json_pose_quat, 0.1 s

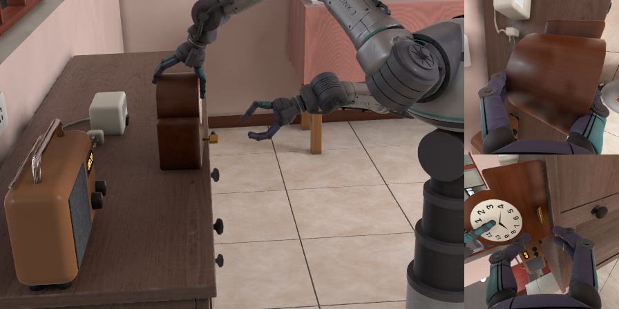R 391 119 56, 62 70 -35, -33 -17 -93, 26, tips 0 -19 96, 8 18 97, -8 19 97. L 494 218 147, 48 16 -86, -59 -67 -46, 83, tips 0 56 91, 8 -40 97, -8 -41 97. Camera -498 1122 539, 63 -68 -38, -74 -67 -4
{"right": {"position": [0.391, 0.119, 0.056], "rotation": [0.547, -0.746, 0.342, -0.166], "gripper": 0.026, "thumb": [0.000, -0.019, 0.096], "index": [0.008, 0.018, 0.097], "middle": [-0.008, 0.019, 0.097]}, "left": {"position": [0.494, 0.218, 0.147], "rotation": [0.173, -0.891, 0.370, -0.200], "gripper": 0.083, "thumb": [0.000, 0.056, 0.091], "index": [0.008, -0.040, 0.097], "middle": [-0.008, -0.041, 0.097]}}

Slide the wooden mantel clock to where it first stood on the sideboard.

{"right": {"rotation": [0.546, -0.747, 0.342, -0.166], "gripper": 0.027, "index": [0.008, 0.019, 0.097], "middle": [-0.008, 0.020, 0.097]}, "left": {"position": [0.499, 0.236, 0.146], "rotation": [0.170, -0.885, 0.384, -0.203], "gripper": 0.070, "thumb": [0.000, 0.036, 0.098], "index": [0.008, -0.010, 0.096], "middle": [-0.008, -0.012, 0.097]}}
